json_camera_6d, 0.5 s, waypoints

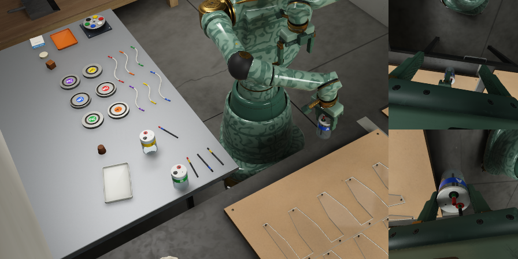R 476 -28 1821, 18 58 79, -62 -56 55, 55. L 359 -266 1793, 8 66 75, 90 -37 23, 110. Camera 1468, -8 -66 -75
{"right": {"position": [0.476, -0.028, 1.821], "rotation": [-0.762, 0.591, -0.264, -0.622, -0.556, 0.551], "gripper": 0.055}, "left": {"position": [0.359, -0.266, 1.793], "rotation": [-0.430, -0.653, 0.623, 0.899, -0.374, 0.229], "gripper": 0.110}}

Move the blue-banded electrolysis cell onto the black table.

{"right": {"position": [0.513, 0.012, 1.873], "rotation": [-0.705, 0.639, -0.308, -0.686, -0.505, 0.524], "gripper": 0.045}, "left": {"position": [0.359, -0.266, 1.793], "rotation": [-0.430, -0.653, 0.624, 0.899, -0.373, 0.229], "gripper": 0.110}}
